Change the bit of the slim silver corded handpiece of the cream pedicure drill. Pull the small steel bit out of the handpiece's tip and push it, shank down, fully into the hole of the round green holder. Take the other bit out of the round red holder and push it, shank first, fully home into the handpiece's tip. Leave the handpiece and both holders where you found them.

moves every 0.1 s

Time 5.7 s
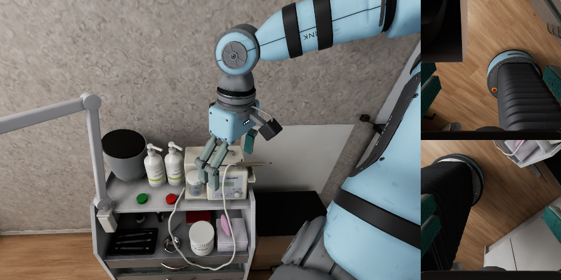C536 R511575326500600500568500573120e563499303 L367614277500600500568500574120e409576239

hold
R495502503499502501500
R487506508498504503500
R479510513497507506500
R473512517496509507500
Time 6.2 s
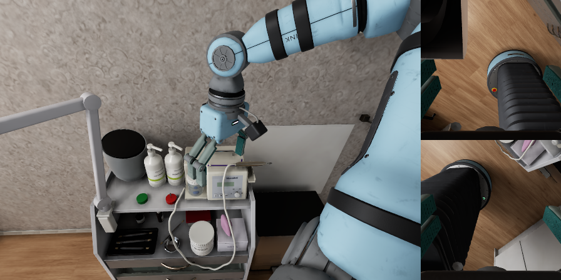C536 R506577329496600497572505569120e559499307 L367614277500600500568500574120e409576239

R468515521496511509500
R464518524496513511500
R464521525496515512500
R465522525497515512500
R467522526497515512500
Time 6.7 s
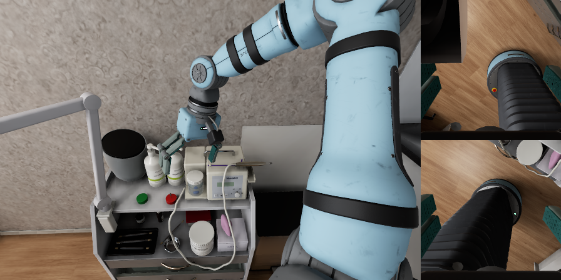C536 R485589343476597491585526546120e544503318 L367614277500600500568500574120e409576239

R470523526498516512500
R473524525499516513500
R478523523500516513500
R484523522501516512500
R489524521502516511500
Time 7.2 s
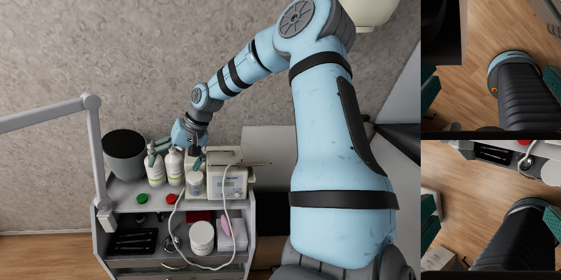C536 R474601355457590496587543522120e536513327 L367614277500600500568500573120e409576239

R495524520503517511500
R500523518505517510500
R503523516505517509500
R506522515505517509500
R509521513506517508500
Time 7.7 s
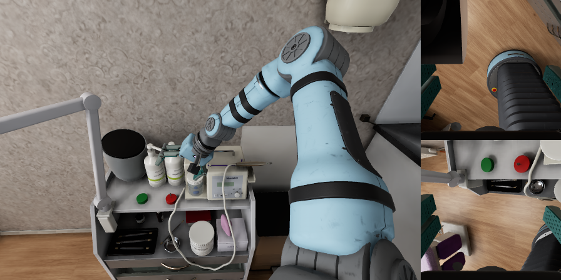C536 R474615365442579520580559497120e541523333 L367614277500600500568500574120e409576239

R512520512506517507500
R516518511506517506500
R518516510506517505500
R521514509505518504500
R523510508504518503500
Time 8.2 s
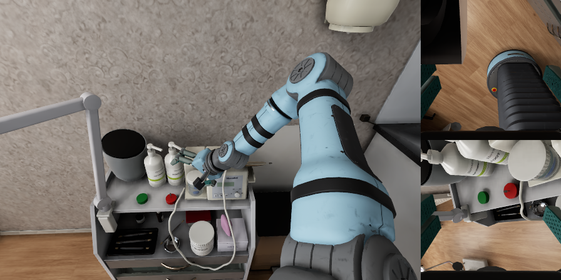C536 R484624370445570546570569479120e548534336 L367614277500600500568500574120e409576239

R526508507504519502500
R528505506504519501500
R529503506504519500500
R530501506503519499500
R531500506502519498500
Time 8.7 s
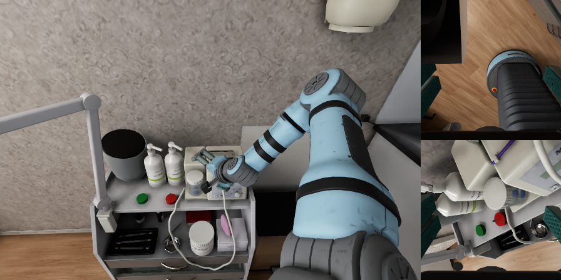C536 R498626374461566565559572463120e557540336 L367614277500600500568500574120e409576239

R532499505502519498500
R533498505502520498500
R534497506502520498460
R534497506502520497460
R534496505502520497460
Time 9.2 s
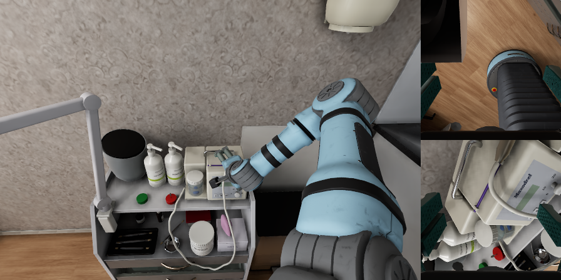C536 R517625377491564576543572445101e563544334 L367614277500600500568500574120e409576239

R534496505501519497460
R534496505501520497460
R534497506501520498464
R534498507500520498500
R531499507499520499500
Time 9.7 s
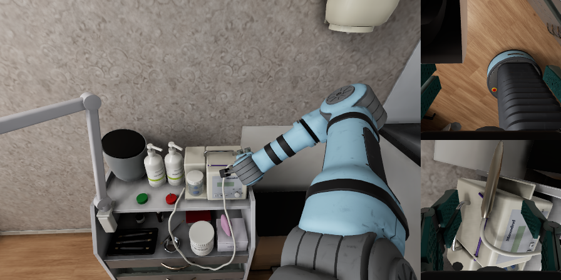C536 R533624380517564575525571434076e567546333 L367614277500600500568500573120e409576239

R525499505499519501500
R519500505499516502500
R514504508499513503500
R510508510499508502500
R507510511
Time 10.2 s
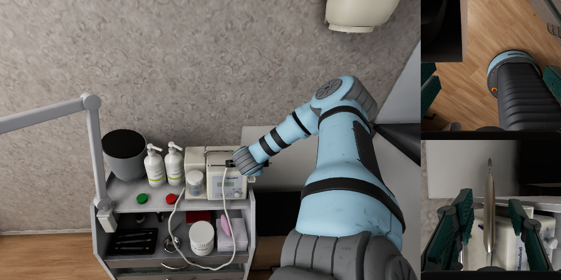C536 R543627385533566567505570429044e562543335 L367614277500600500568500574120e409576239

R504508508500501500500
hold
hold
R500499499
hold
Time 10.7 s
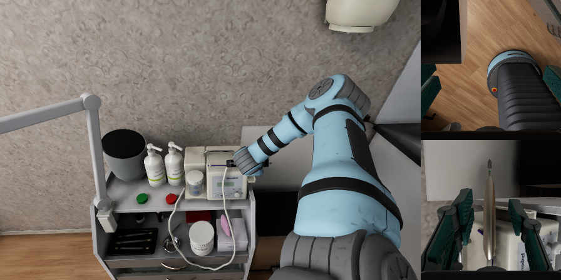C536 R544629387534566567504570429044e559543336 L367614277500600500568500573120e409576239

R500500500500500500492
R502504504
R505510511
R507513516
R508514516
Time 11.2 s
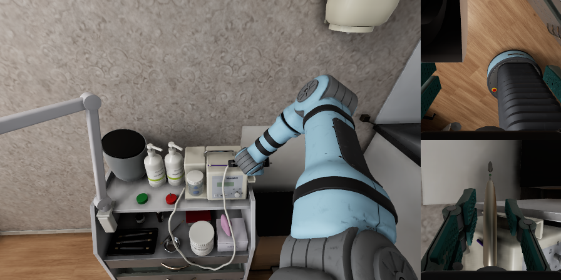C536 R546632391534566567504570429036e555543337 L367614277500600500568500574120e409576239

R507513514
R505509510
R503506507
R502503504
R501502502
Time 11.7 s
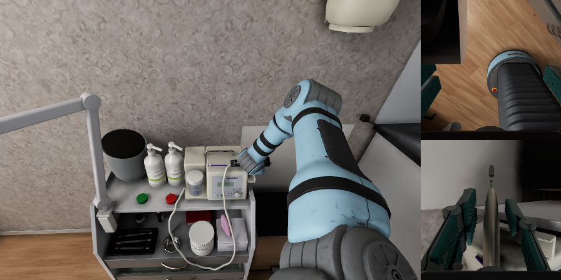C536 R549638397534566567504570428036e550546339 L367614277500600500568500573120e409576239

hold
hold
R500499500
R500499500500500500464
hold
hold
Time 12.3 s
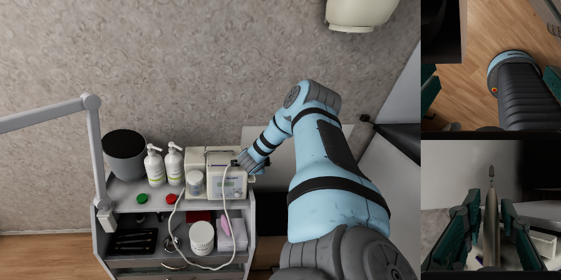C536 R549638397534566567504570428018e550546339 L367614277500600500568500574120e409576239

hold
hold
hold
R500494500
R500488500
R500482500501501501500
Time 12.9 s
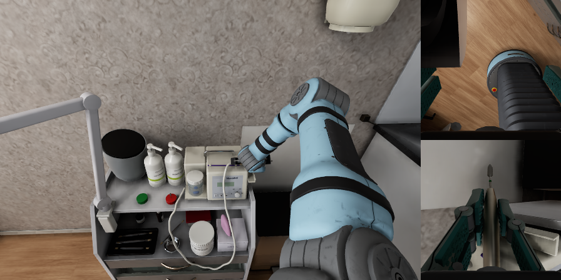C536 R549634397534567567504570428017e553545338 L367614277500600500568500573120e409575238

R500480499502502503500
R500487497504506508500
R499496494507510513500
R497505485508513517500
R495510475508514520500
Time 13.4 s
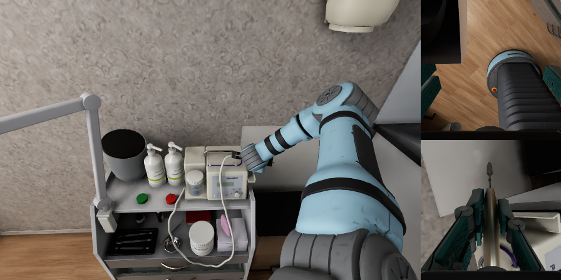C536 R548631392530567568477575437016e564546334 L367614277500600500568500574120e409575238

R492514466505513519500
R490517461502511519500
R489520458500510520500
R488523459499509520500
R486526461497508522500
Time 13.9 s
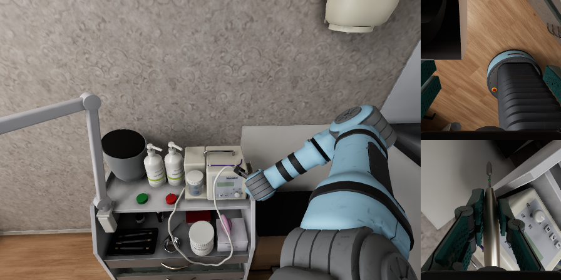C536 R542642371517573566440561448016e573555330 L367614277500600500568500574120e409576239

R482527462495507525500e530534476 L500501500
R478527464493506528500e521524482 L505509502503502499500
R476526467492506530500e507508494 L510516505507504498500
R474525469489506530500e497497503 L514521507510507498500
R472522472487505529500e500500500 L516522510513509498500
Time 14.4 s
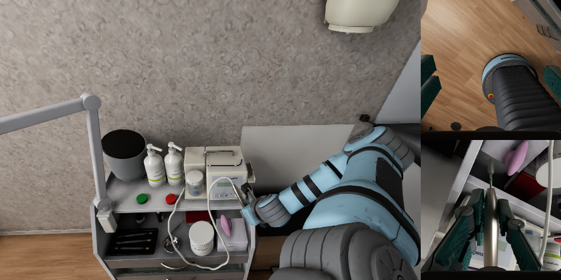C536 R531655353484582555413515452016e581563324 L372621280502599511573491567120e411584236

R472517476484504528500e503503497 L517520512514510498500
R472511481483504528500e501500499 L517515513515511498500
R473505484482505526500e495496505 L515509514515511498500
R473501486480505525500e498499502 L515507514514511498500
R473495489479504523500e502502499 L514505514514510498500
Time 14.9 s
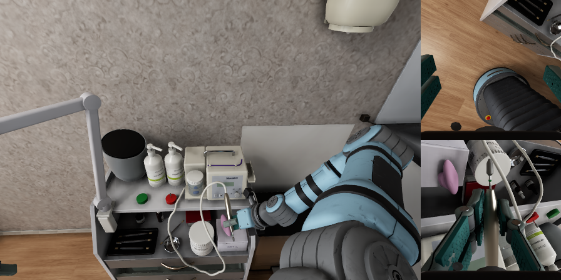C536 R516658344447580530416457467016e580563324 L380628288510593536585473546120e415598231

R473490491477504522500e510510489 L513503514515511499500
R475486492477504520500 L513500514515511499500
R475480493477505521500e512517486 L514498514516511499500
R475474494477505522500e509518487 L515498514516511500500
R475471495478505523500e509524484 L514498514515510500500
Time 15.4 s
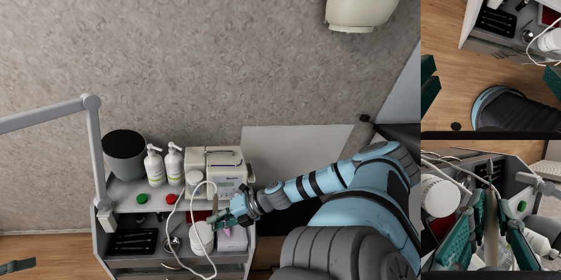C536 R502648340422562503438422501016e584569320 L388628296519580557592464519120e418604226

R476471493477504522500e508530482 L514497514515510500500
R475470492477504522500e505535481 L515497513515511500500
R472470491476504521500 L516496512516511500500
R470471491476504521500 L516496511516510500460
R467471491476503522500 L516495512516510500460
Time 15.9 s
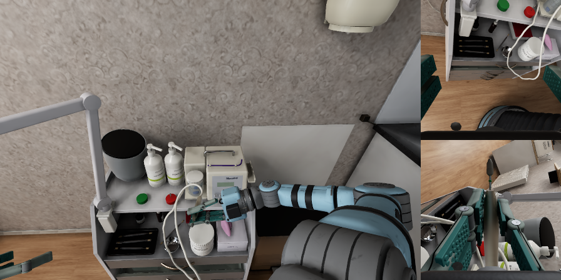C536 R487632336404527490472414543016e585587310 L396626303532562572593464490117e421608224

R463472492476503522500 L517495512516510500460
R460474493475503521500 L517494511516510500460
R460475494476502519500 L517494510516509500460
R459476495477501519500 L517495510516509500466
R458477496476501519500 L518494510516509500500
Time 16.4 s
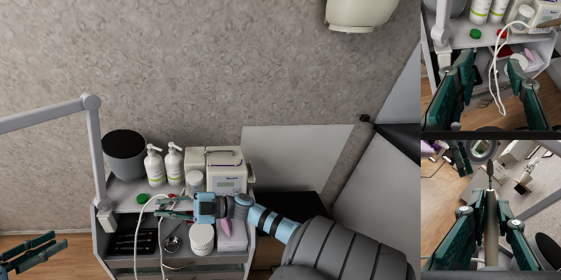C536 R465619333402483491503439579016e567615298 L406623309545540580589472464040e424611223

R459478497477500518500 L518494509516509500500
R459479498478500517500 L518494509516509501500
R462481498480500515500 L518494510516509501500
R468484499483500512500 L518495509516508501500
R472486499485500511500 L516495508516507501500
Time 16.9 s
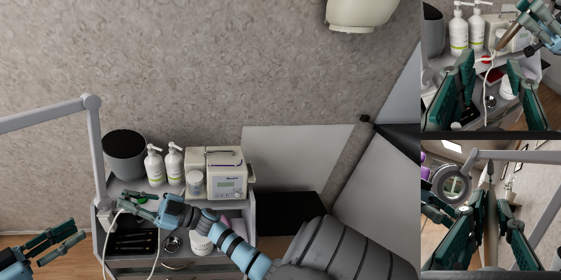C536 R444608332411454502515476596016e540627289 L417620315558516580581488443040e426611226

R475487499486500510500 L514496508516506502500
R479489499488499508500 L513498509512505502500
R483491499491499507500 L512499511508503501500
R485493499492500506500 L512499513
R488494498493500505500 L510500512
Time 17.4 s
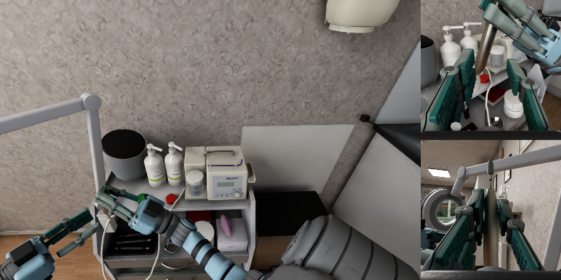C536 R434603331418444512516498599016e525628283 L423619321563503578578500437040e427607232

R494496499 L506500507
R498498499
hold
hold
R499499501500499500500 L499501500500499500500
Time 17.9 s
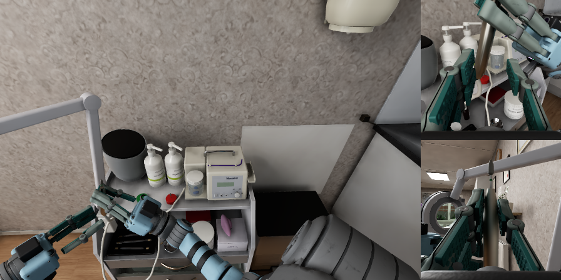C536 R432603331419443513516500599016e523628282 L424619322563504578578500437040e428606233

R494500503500496495500 L494504502500495500500
R489502504500492489500 L489506504500491500500
R488503505500490487500 L488506505501490500500
R489503506500491487500 L490506504501491500500
R490503506499492488500 L494503502500494500500
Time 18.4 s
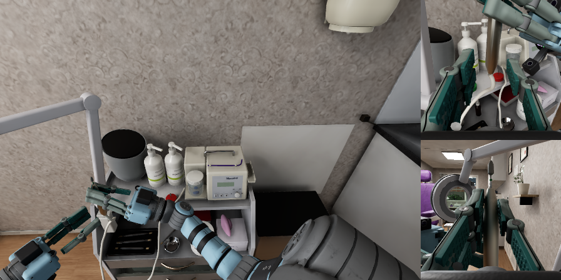C536 R427604333408460500501499600016e522626290 L419622324551503586586500449040e429609231

R491502505499493489500
R495501502500496493500
hold
hold
hold
hold
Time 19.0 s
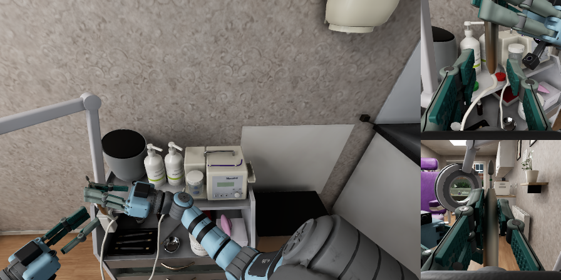C536 R425605334405468496495500600016e522625294 L419622324550503587587500450040e430610230

L505500508
L510501515
L512501518
L511501517500500500500
L509501514
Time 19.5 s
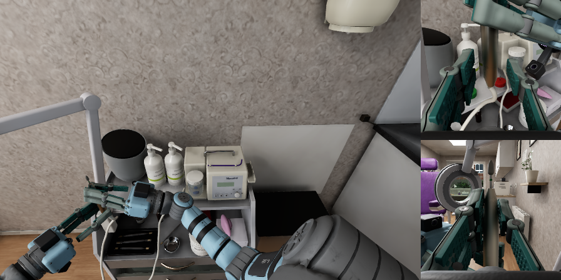C536 R425605334405468496495500600016e522625294 L424623332550502586586500450040e431606236

L505500510
L503500506
L502501504
hold
hold
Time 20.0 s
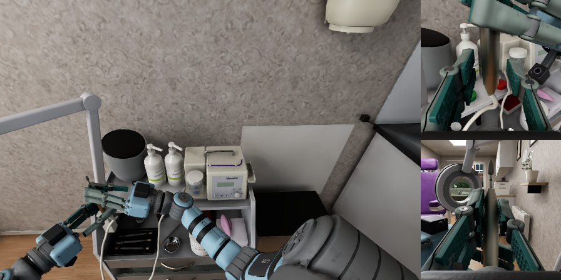C536 R425605334405468496495500600016e522625294 L425623335550503586587500450040e431603239

L500499500
L500499500500500499500
hold
L500500500500500500460
hold
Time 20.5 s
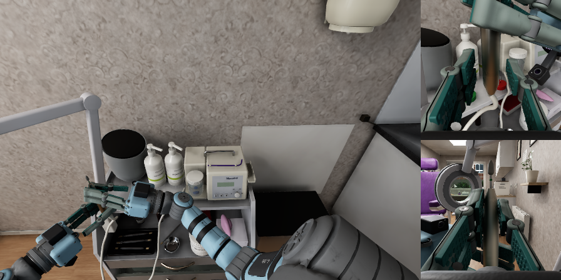C536 R425605334405468496495500600016e522625294 L425623335550502586587499450033e430603239

hold
hold
hold
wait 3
R500500500500500500514
hold
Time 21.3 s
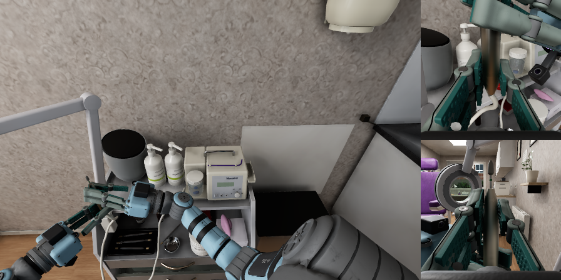C536 R425605334405468496495500600020e522625294 L425623335550502586587499450017e430603239

hold
hold
hold
hold
R500495499500499492500
R500490499499499484500
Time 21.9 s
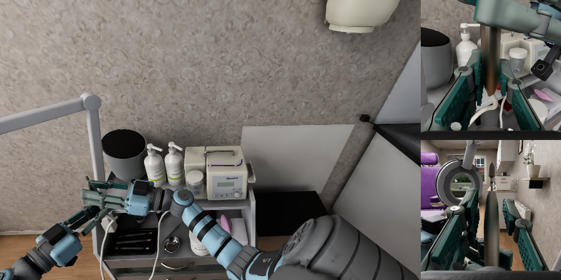C536 R425603334403476495494501600030e523625295 L425623335550502587587499450017e431603239

R501487500499499481500
R502487500500499482500
R502488500500499482500
R501489500499499482500
R501488500499499481500
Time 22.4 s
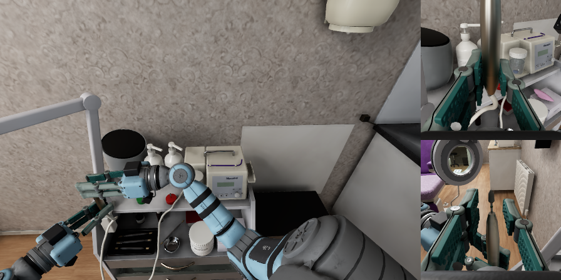C536 R425597334400507494494503600030e523621303 L425623335550502587587499450017e430603239

R501488500499499481500
R501488500499499481500
R501489500499499481488
R501489500499499482500
R501490500499499484500
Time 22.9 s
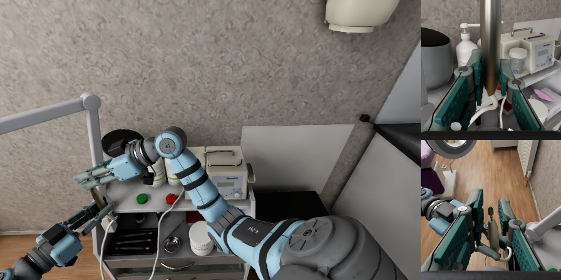C536 R426591335410543493496507600018e511611313 L425623335550502587587499450017e430603239

R501493499500499490500
hold
hold
hold
hold
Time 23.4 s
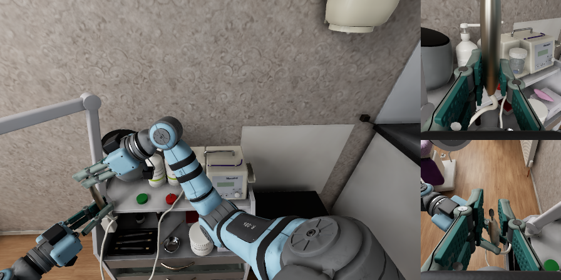C536 R427590335413549492495507600018e507608314 L425623335550502587587499450017e430603239

hold
R499502500
R500503500
hold
hold
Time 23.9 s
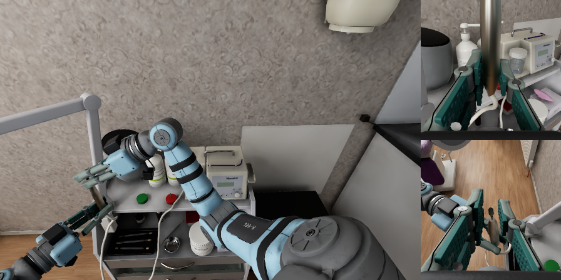C536 R426591335413549492495507600018e507608314 L425623335550502587587499450017e430603239

R500500499500500500482
hold
hold
R500500500
hold
hold
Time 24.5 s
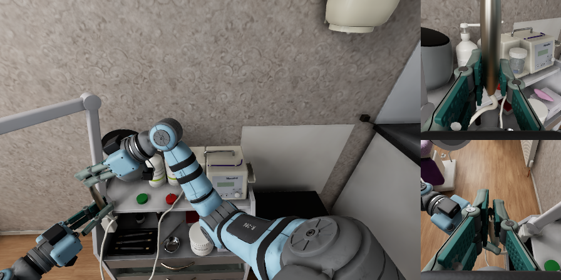C536 R426591335413549492495507600005e507608314 L425623335550503587587499450017e430603239

R500496500
R500493500
R500488499
R501486499
R500486500
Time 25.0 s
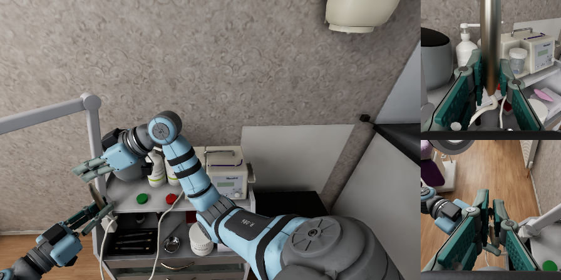C536 R426586335413549492495507600005e505606316 L425623335550502587587499450017e430603239

R500488500
R500493500
hold
hold
R503503509500501502500
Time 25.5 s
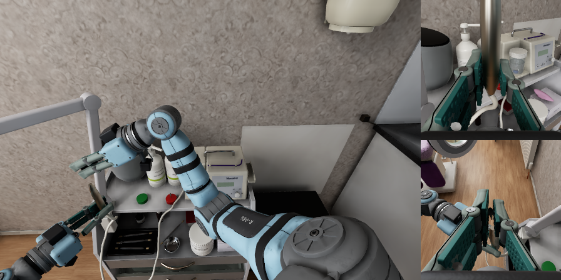C536 R426583335413548493495507600005e504604317 L425623335550502587587499450017e430603239

R506506519500502505500
R509510526499502507500
R510514530500503509500
R512520533500505512500
R513527536500507515500
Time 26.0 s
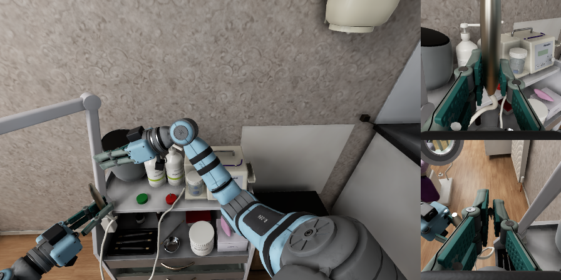C536 R431591351406533496499508600005e520607320 L425623335550503587587499450017e430603239

R515532534500508516500
R516537531499509516500
R517541526499511515500
R516541521499512514500
R515539517499513512500
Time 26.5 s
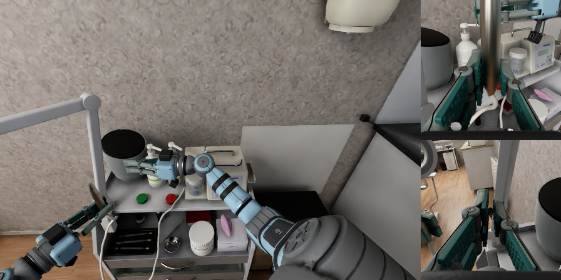C536 R439610365401507510511511599005e535615314 L425623335550503587587499450017e430603239

R513538514499515510500
R511538511499517508500
R508538508499518506500
R504535504498518503500
R500531502497519500500
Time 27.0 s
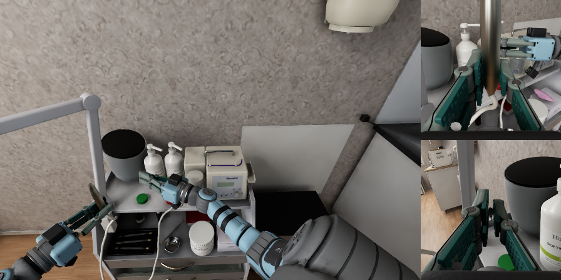C536 R444631371409495542540517590005e534622302 L425623335550502587587499450017e430603239

R496525500497519497500
R493522498497518495500
R492519497497517494500
R492516497496517493500
R492515497495516492500
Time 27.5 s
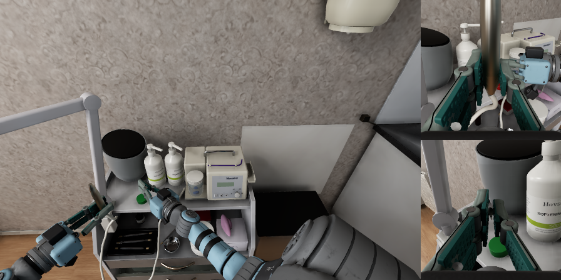C536 R441641370428506569569516571005e525627290 L425623335550502587587499450017e430603239

R491514496494515491500
R491513495493514490500
R492512495492513489500
R493511498491512489500
R494511500490509488500
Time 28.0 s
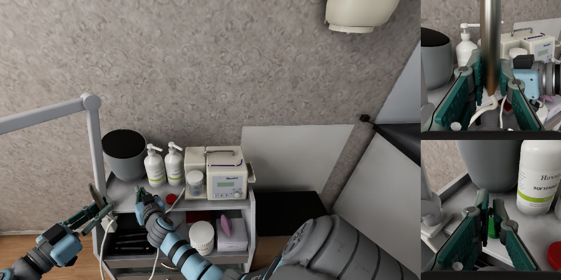C536 R437648369449529581586509550005e512626283 L425623335550502587587499450017e430603239

R495511502488505489500
R496511504485501490500
R498509506484497490500
R500506505484495491500
R499505504486495494500
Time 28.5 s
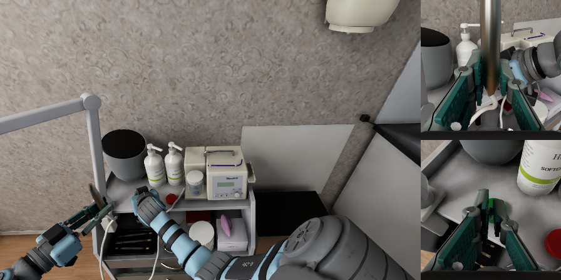C536 R436653371456556570587505550005e505621290 L425623335550502587587499450017e430603239

R497507505489495496500
R496509506494496497500
R496509507
R498506505
hold
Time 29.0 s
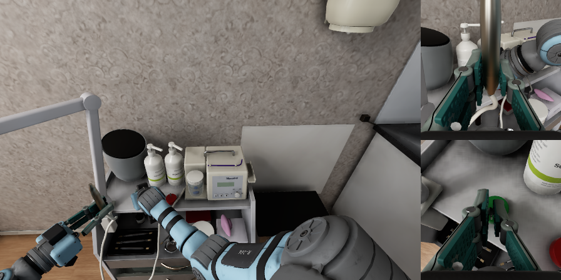C536 R434658374455565562584507553005e503617297 L425623335550502587587499450017e431603239

hold
hold
hold
R498502504505501503500
R497504508510501506500
R498504508511500507500
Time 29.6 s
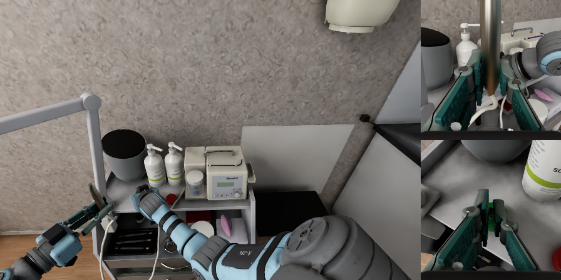C536 R433659377453556568584507553005e503618297 L425623335550502587587499450017e430603239

R498504506510500507500
R499502503506500505500
hold
hold
R499500500501500499500
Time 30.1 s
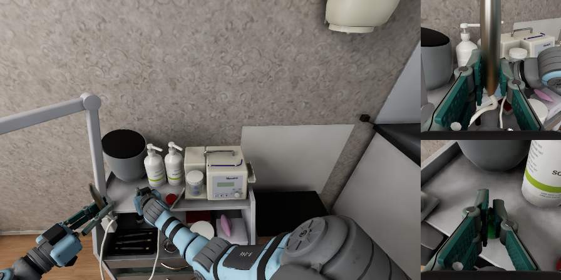C536 R432660378450548572584507554005e504618296 L425623335550502587587499450017e430603239

R499501500502500498500
R500503499
R500503499
R500503500
R500503500
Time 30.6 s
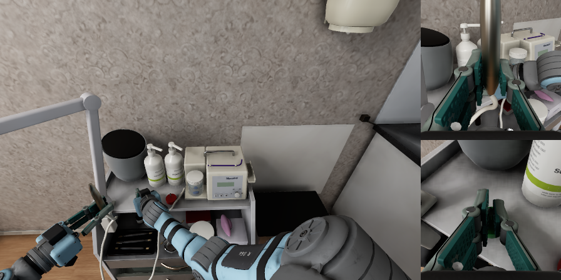C536 R432661378450548573584505554005e503618297 L425623335550502587587499450017e430603239

R500505500
R500506500
R500507500
hold
hold
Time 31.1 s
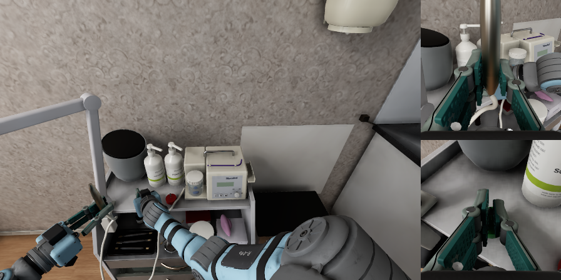C536 R432661378450546573584505554005e502618297 L425623335550502587587499450017e430603240

R500503500
R500501500498500499514
R500500500
hold
hold
